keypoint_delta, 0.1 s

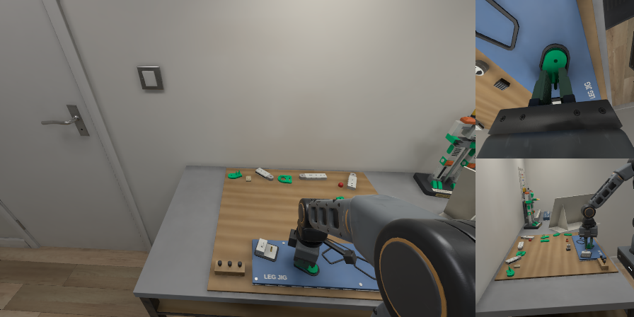R 184 578 338, 0 100 -1, -36 -1 -93, 17. Base. Camera 622, 0 57 82, 100 0 0

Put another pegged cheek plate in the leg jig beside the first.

R500495500500500500500500500
